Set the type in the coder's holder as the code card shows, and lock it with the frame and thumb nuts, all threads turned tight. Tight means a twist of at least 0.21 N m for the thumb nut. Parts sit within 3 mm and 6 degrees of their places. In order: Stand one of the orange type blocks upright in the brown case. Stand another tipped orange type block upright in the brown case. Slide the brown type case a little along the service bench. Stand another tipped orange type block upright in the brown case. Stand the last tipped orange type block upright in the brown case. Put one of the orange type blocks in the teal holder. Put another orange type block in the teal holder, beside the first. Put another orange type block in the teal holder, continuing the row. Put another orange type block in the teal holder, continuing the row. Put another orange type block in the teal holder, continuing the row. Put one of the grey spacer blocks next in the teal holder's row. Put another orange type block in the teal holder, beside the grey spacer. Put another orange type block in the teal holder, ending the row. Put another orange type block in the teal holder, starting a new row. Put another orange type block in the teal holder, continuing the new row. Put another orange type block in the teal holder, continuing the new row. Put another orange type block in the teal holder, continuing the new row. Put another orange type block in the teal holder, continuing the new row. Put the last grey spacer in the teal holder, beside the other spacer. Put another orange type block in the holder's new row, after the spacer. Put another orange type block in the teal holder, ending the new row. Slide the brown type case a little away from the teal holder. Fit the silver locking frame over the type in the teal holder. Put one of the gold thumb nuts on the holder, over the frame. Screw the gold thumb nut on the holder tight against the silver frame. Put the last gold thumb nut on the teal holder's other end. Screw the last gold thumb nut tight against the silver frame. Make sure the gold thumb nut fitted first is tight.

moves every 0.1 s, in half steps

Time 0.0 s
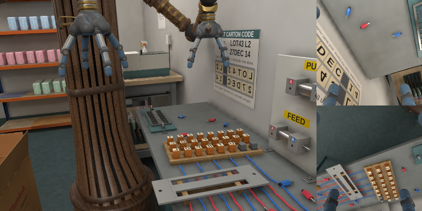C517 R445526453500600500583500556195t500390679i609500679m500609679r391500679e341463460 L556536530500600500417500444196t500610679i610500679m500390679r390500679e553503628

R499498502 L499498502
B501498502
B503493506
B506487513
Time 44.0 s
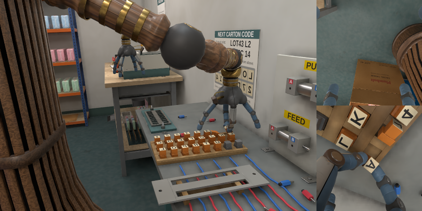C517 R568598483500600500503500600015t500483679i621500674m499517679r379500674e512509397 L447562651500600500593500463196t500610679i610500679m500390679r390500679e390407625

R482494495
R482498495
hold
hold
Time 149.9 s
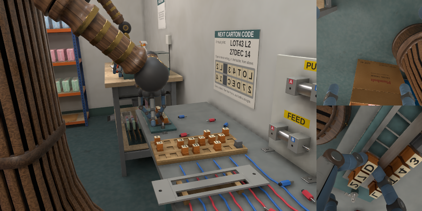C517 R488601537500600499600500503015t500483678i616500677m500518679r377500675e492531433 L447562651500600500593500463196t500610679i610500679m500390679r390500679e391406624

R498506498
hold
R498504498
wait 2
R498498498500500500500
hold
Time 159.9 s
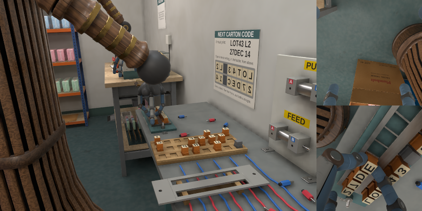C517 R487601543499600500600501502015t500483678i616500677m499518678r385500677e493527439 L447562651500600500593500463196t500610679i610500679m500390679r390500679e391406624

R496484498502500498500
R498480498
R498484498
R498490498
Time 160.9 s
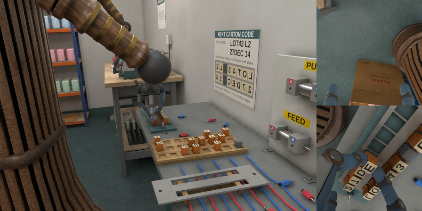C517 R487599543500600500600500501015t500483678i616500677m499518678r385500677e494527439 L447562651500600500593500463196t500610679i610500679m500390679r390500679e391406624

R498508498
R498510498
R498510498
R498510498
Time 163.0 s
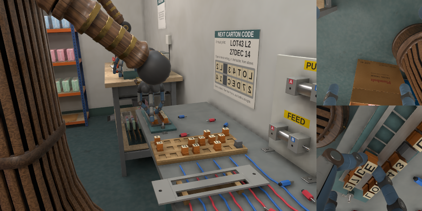C517 R487597543500600500600500501016t500483678i616500677m500518678r385500677e494527439 L447562651500600500593500463196t500610679i610500679m500390679r390500679e391406624

R498508498500510500500
R498510496
R498510496500502500500
R498510498
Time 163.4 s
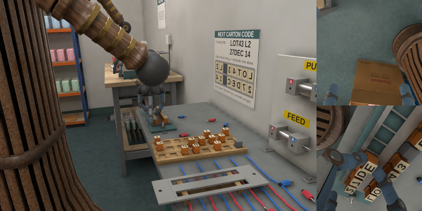C517 R487600543500600500600500496016t500483678i616500677m500518678r385500677e492528438 L447562651500600500593500463196t500610679i610500679m500390679r390500679e391406624

R498510498
R498510498
R498508498
R498508498
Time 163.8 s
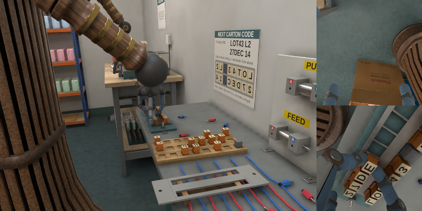C517 R487601543500600500600500496015t500483678i616500677m500518678r385500677e492529439 L446562651500600500593500463196t500610679i610500679m500390679r390500679e391406624

R500506498500500500500
R500498498
hold
hold
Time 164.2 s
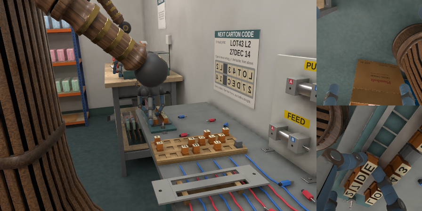C517 R487601543500600500600500496015t500483678i616500677m500517678r385500677e492529439 L447562651500600500593500463196t500610679i610500679m500390679r390500679e391407624

hold
hold
hold
Rt500506497m501492496
Rt500499500m499500500
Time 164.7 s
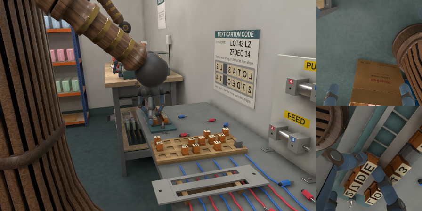C517 R487601543500600500600500496016t500482678i616500677m500518678r385500677e492529439 L447562651500600500593500463196t500610679i610500679m500390679r390500679e391407624

Rm500501500
Rt500499500m500502500
Rt500499499m500503500
Rt500498499m500504500
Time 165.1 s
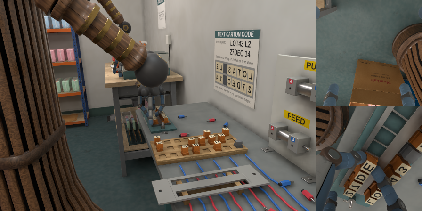C517 R487601543500600500600500496019t500479679i616500677m499518677r385500677e492529439 L447562651500600500593500463196t500610679i610500679m500390679r390500679e391407624

hold
Rm501505501
R498488496m501506502
R498468496m501507502
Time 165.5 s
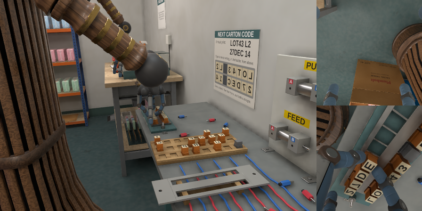C517 R487600543500600500600500496024t500478678i616500677m500522678r385500677e492529439 L447562651500600500593500463196t500610679i610500679m500390679r390500679e391407624

R501444488500494500500i504500498m500503501r496500498
R502424470500480500500t500499501i515500492m500500501r483500491e529476481
R503434436500458500500i517500491r477500486e538476452
R507466398498434502500i521500487r480500487e540484416
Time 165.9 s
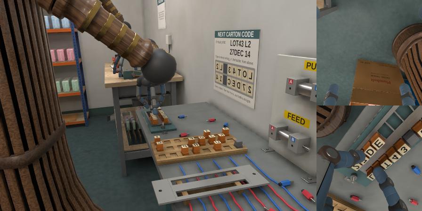C517 R488586533501600501598499520026t500477679i631500669m500523679r366500667e498525432 L447562651500600500593500463196t500610679i610500679m500390679r390500679e391406624

R512490376498418502500i516500489r487500490e537484394
R513498370498414502500i511500491r492500493e536476388
R512498372496414502500i506500495r495500495e534466388
R510500372496414502500r496500497e530458387
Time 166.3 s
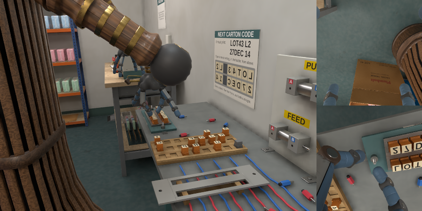C517 R491586506501600501566499575026t500477679i645500658m500523679r356500659e505521405 L447562651500600500593500463196t500610679i610500679m500390679r390500679e391407624

R510500372496414502500e528448385
R511500370496414502500e524438387
R511500370496414502500e518430387
R511500370498414502500e512420388
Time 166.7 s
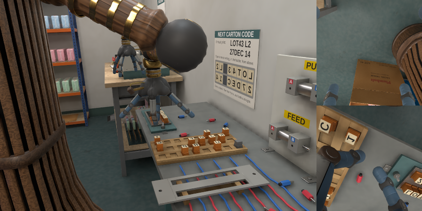C517 R493586478501600501505499600026t500477679i646500658m500523679r354500658e510508379 L447562651500600500593500463196t500610679i610500679m500390679r390500679e390407624

R510504376498418502500e505420396
R510514384498424502500e497426408
R506526412498444502500e493448436
R502536454498472502500
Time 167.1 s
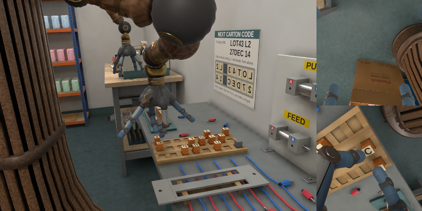C517 R495590457500600500458500591026t500477679i646500658m500523679r354500658e509492358 L446562651500600500593500463196t500610679i610500679m500390679r390500679e390407624

R499532482498490500500
hold
R500502498
hold
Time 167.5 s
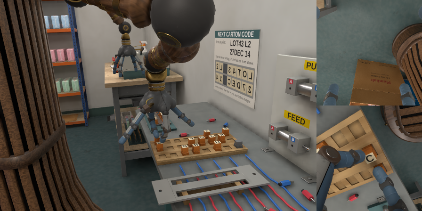C517 R496593456500600500455500590026t500477679i646500658m500523679r354500658e508493357 L447562651500600500593500463196t500610679i610500679m500390679r390500679e391407625

hold
R498512498
R498528498
R496532498
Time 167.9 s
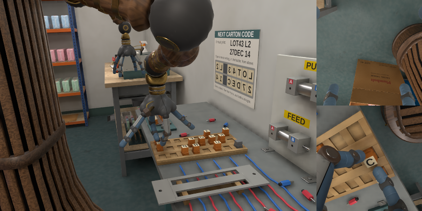C517 R496597456500600499456500590026t500477679i646500658m500523679r354500658e508495358 L447562651500600500593500463196t500610679i610500679m500390679r390500679e391407624

R496528498t500503500m500497500
R498516498t500505500m500495500
Rt500505500m500495500
R498500498t500505500m500494500
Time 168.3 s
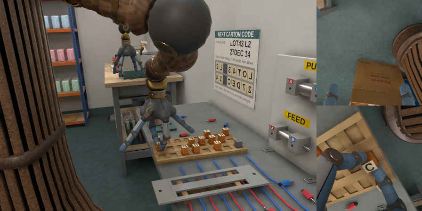C517 R495600456500600500456500590019t500481679i646500658m500520680r354500658e507497358 L447562651500600500593500463196t500610679i610500679m500390679r390500679e391407624

Rt500502499m500496498
Rt500506496i498500502m500490494r502500502
Rt500511493i493500506m500483490r507500506
Rt500512493i491500507m500483490r510500508
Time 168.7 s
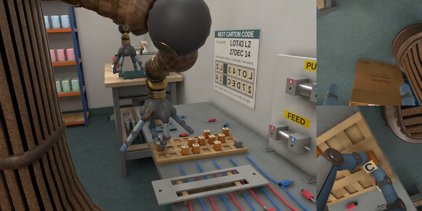C517 R496601456500600500456500590016t500482678i642500661m501518679r358500662e507497358 L447562651500600500593500463196t500610679i610500679m500390679r390500679e391407624

R498494498t500512493i491500507m499483490r509500507
R498478498i492500506r508500506
R498458502i492500505r508500505
R497438518500510500500t500511494i492500505r508500505
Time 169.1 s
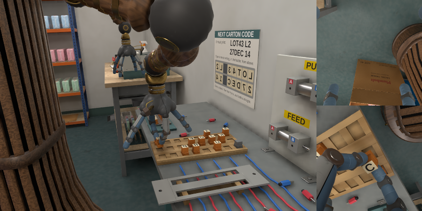C517 R496594457500600500457500590015t500483678i630500669m501518678r370500670e508495357 L447562651500600500593500463196t500610679i610500679m500390679r390500679e391407624

R492430542500522500500i492500505r508500505
R488452579500540500500i492500505r508500505e520524571
R484478611500554502500i492500504r507500504e519552605
R486494623500562500500e510566621
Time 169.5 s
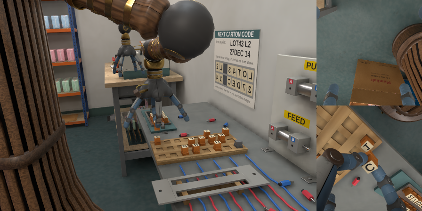C517 R493585476499600500489500599015t500483678i621500675m501517678r378500675e512500371 L446562651500600500593500463196t500610679i610500679m500390679r390500679e391407625

R484498625500562500500e500566622
R482498623502562498500i496500502r502500501e494556624
R482498623502562498500e488548624
R484498623502562498500e482542625
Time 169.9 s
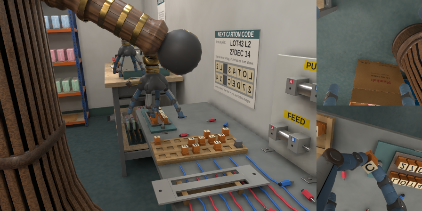C517 R490585504499600499537501593015t500483678i617500677m501517678r380500676e510512398 L447562651500600500593500463196t500610679i610500679m500390679r390500679e391407624

R484498623502564498500e478534625
R484498623502564498500e474524623
R484498625502562498500e470514623
R486496625502562496500e466506622
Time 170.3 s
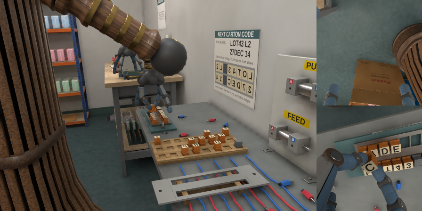C517 R487585532498600498576502565015t500483678i616500677m501517678r381500676e505518426 L447562651500600500593500463196t500610679i610500679m500390679r390500679e391407624

R486502619504560496500e462502614
R487524589504546496500e464506584
R491548556504528496500m497483490r501500500e467512552
R497552526504512498500e477514523
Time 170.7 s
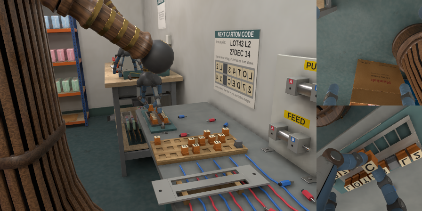C517 R485592549499600498592501539015t500483678i616500677m501517678r382500676e497519446 L447562651500600500593500463196t500610679i610500679m500390679r390500679e391406624

R500542506
R502524496504500498500r502500501
R502508498
hold
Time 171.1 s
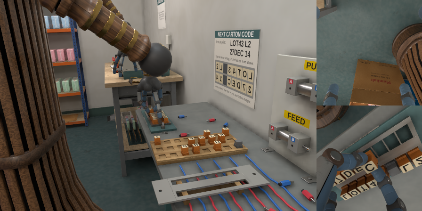C517 R485597550499600500592501538015t500483678i616500677m500517678r383500677e495521446 L447562651500600500593500463196t500610679i610500679m500390679r390500679e391406624

R498500498
hold
hold
hold
R498502498
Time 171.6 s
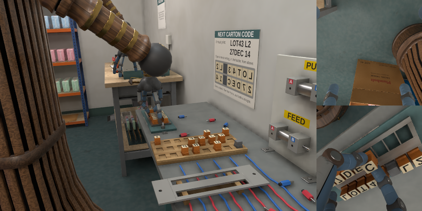C517 R485597550500600500592500538015t500483678i616500677m500517678r384500677e495521445 L447562651500600500593500463196t500610679i610500679m500390679r390500679e391406624

R496508498
R496510498
R498510498
R500510498
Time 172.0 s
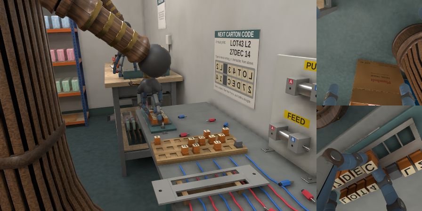C517 R485600550500600500592500538015t500483678i616500677m500517678r384500677e494522446 L447562651500600500593500463196t500610679i610500679m500390679r390500679e391406624

R498510498
R498508498
R498508498
R498506498
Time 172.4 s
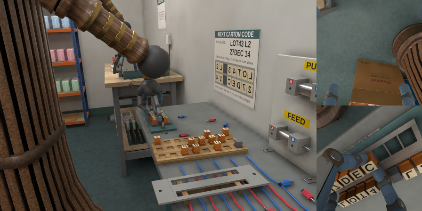C517 R485601550500600500592500538015t500483678i616500677m500517678r384500677e494523446 L447562651500600500593500463196t500610679i610500679m500390679r390500679e391406624

hold
hold
R498498498500500500500
hold
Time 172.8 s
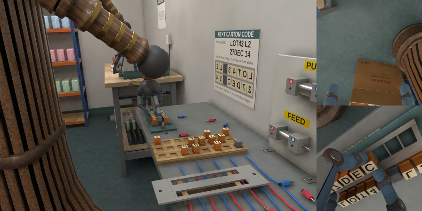C517 R485601550500600500592500539015t500483678i616500677m500517678r384500677e494523445 L447562651500600500593500463196t500610679i610500679m500390679r390500679e391407624

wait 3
R498498498
hold
hold
Rt500510495m498485492r501500500
Rt500505498m499493497
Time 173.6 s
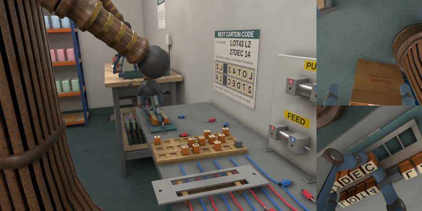C517 R485601550500600500592500538015t500483678i616500677m500517678r384500677e494523445 L447562651500600500593500463196t500610679i610500679m500390679r390500679e391406624

Rt500499500m500501500r499500500
Rr499500500
Rt500498499m500501499
Rt500498499m500502499
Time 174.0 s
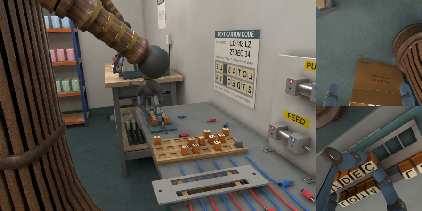C517 R485601550500600500592500538019t500480679i616500677m500519678r383500677e494523445 L447562651500600500593500463196t500610679i610500679m500390679r390500679e391406624

Rt500498500m500503500
Rt500498500m500504501
Rt500499500
R500486498m500505501
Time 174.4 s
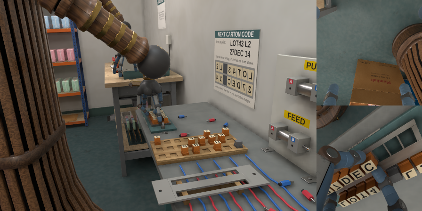C517 R485601550500600500592500538022t500478678i616500677m500519677r383500677e494523445 L447562651500600500593500463196t500610679i610500679m500390679r390500679e391406624

R500470498
R507444488500496500500i505500497m500502501r495500497
R517422477500488500500i517500491r484500491
R540434452500476500500t500499500i522500486r483500490e540470462
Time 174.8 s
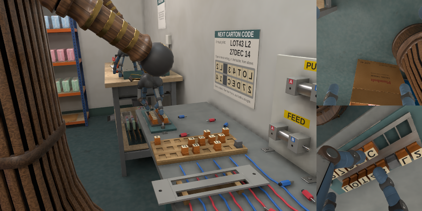C517 R487590548500600501591499542026t500478678i622500674m500524679r378500674e497520443 L447562651500600500593500463196t500610679i610500679m500390679r390500679e391406624

R566468423498464502500t500499501i518500488r484500489e545474434
R581490406498456502500i513500490r486500489e542480416
R585496402500452500500i509500493r488500491e536482412
R585498404498452500500e532478414
